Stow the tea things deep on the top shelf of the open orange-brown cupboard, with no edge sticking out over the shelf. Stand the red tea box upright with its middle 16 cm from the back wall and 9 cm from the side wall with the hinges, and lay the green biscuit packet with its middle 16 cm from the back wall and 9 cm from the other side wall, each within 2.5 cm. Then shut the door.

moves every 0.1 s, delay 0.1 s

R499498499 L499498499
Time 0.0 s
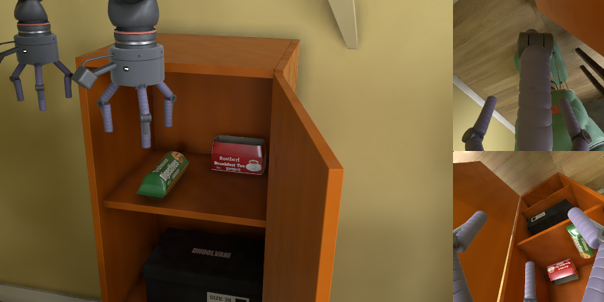C524 R466574429500600500403500522102e429461369 L403579493500600500598500478102e338478450

R499500499 L499501499
R499506499e501508502 L499506499e501509501
R499514499e501516502 L499514499e501517501
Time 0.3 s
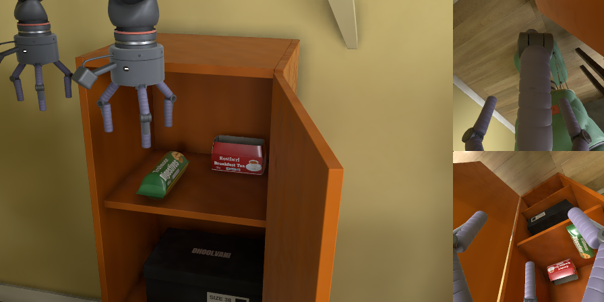C524 R466574429500600500403500522102e429461369 L403580493500600500598500478102e338479451

R498523499e502522502 L499522499e501523502
R499528500e504526504 L499528500e502527503
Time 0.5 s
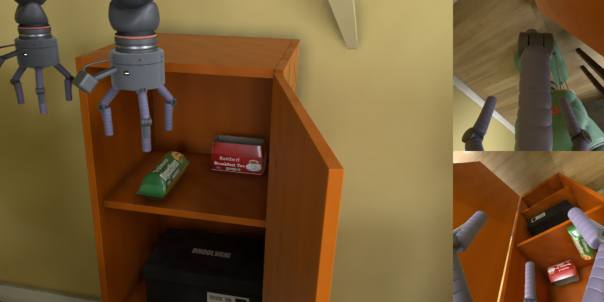C524 R466577429500600500403500522102e429465370 L403583493500600500597500478102e338483451

R499529500e503527503 L499529500e502529502
R499526500e501527502 L499527500e501528501
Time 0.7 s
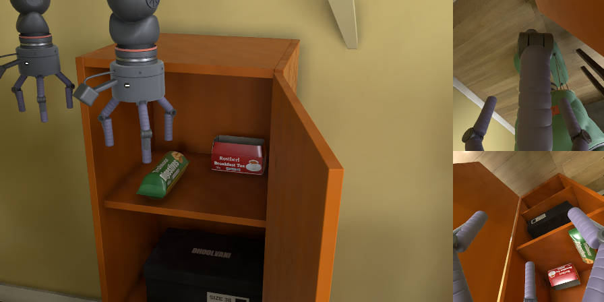C524 R466581429500600500403500522102e430467370 L403587493500600500598500478102e338485451

R499521499e500524500 L499521499e500525500
R498521499e501524501 L498522499e500525500
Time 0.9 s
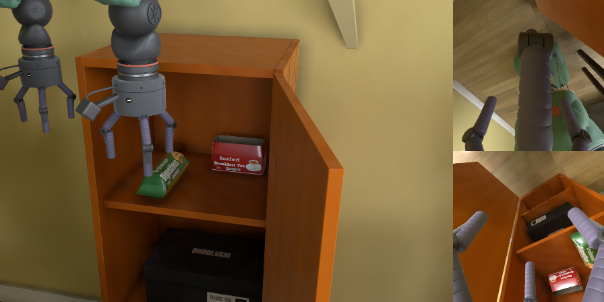C524 R466587430500600500403500522102e430472370 L403592493500600500598500478102e338490451

R499523499e502524502 L499523499e501525501
R499523499e501525501 L499523499e501525501
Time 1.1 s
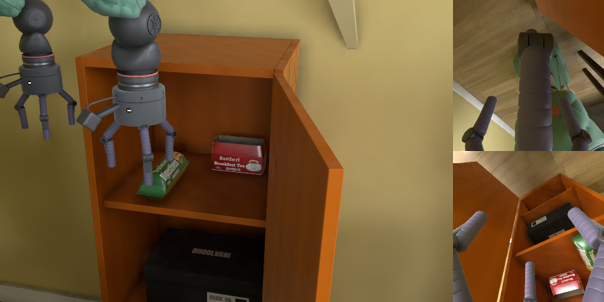C524 R466591429500600500403500522102e430477370 L403596493500600500598500478102e338494451

R499523499e501526501 L499523499e501525501
R499522499e500526500 L499522499e500526500
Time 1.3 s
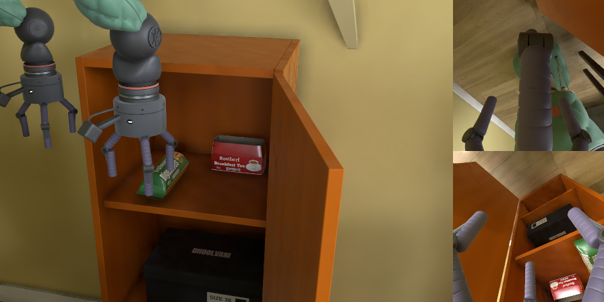C524 R466596429500600500403500522102e430483370 L403602493500600500598500478102e338501451

R499518499e499525498 L499518499e499525499
R499510500e498518498 L499510500e499517499
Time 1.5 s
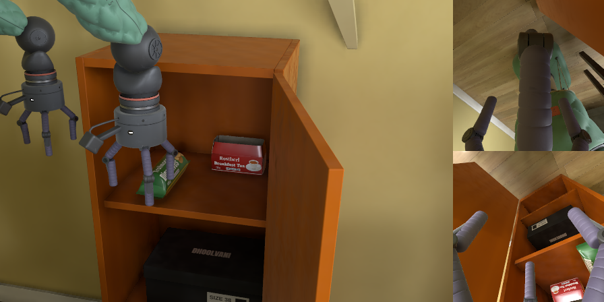C524 R466600429500600500403500522102e430486370 L403606493500600500598500478102e338503451

Re499509499
hold
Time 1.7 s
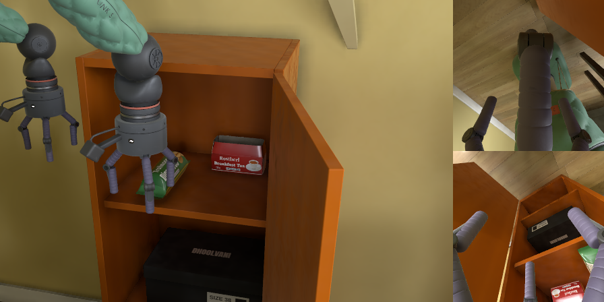C524 R466603429500600500403500522102e429490369 L403608493500600500597500478102e338507450

hold
hold
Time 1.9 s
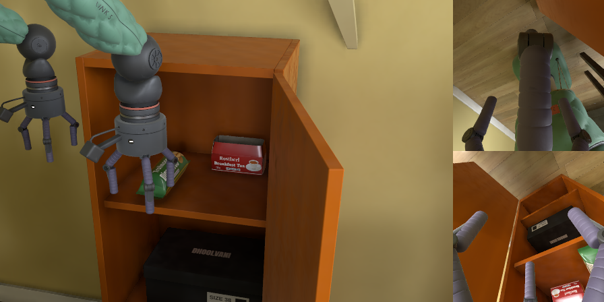C524 R466602429500600500403500522102e429490369 L403608493500600500598500478102e337507450

hold
R501499509502491495496
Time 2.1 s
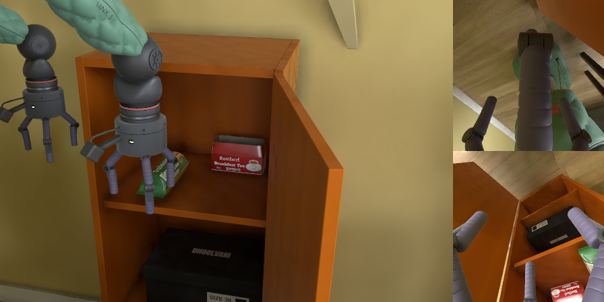C524 R466603430500600500403500522102e429490369 L403608493500600500597500478102e338507450

R503500520504482491491
R505500530505474487500
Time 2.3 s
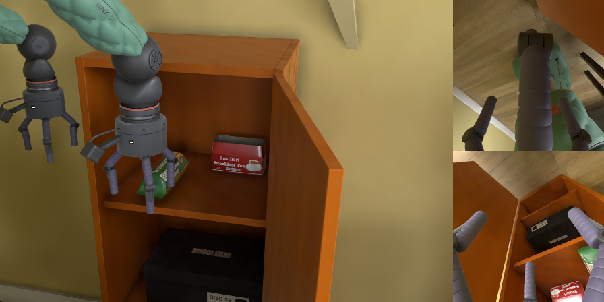C524 R466603430501600500402501520102e429490369 L403608493500600500598500478102e338507450

R505500535506470485486
R505499537506468484500
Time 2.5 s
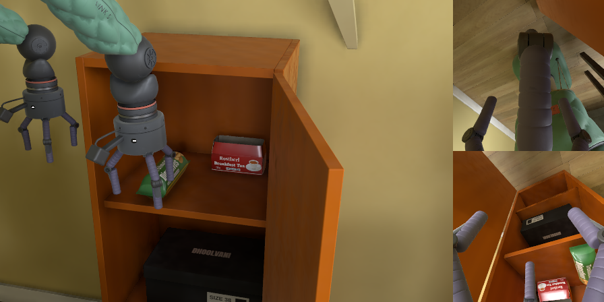C524 R468603437510599505401510500100e430491371 L403608493500600500598500478102e338507450

R505499537507468484488
R505499537507468484500
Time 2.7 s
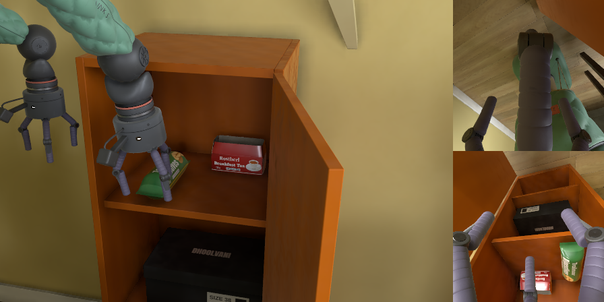C524 R469603442516598509403518486088e431491372 L403608493500600500598500478102e338507450

R505499537507468485495
R504499538507468485500
